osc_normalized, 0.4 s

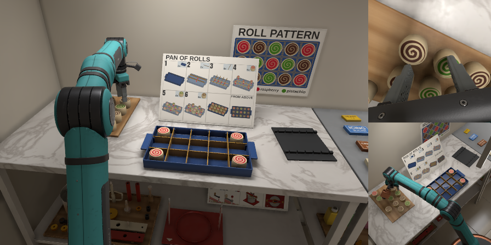R 902 136 81, 0 0 -100, -82 -58 0, 55. Base. Camera -149 -205 599, 85 4 -52, 6 -100 2

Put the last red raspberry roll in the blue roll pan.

[0.363, 0.489, -0.010, -0.009, 0.008, -0.029, 0.00, 0.000, 0.000, 0.000]
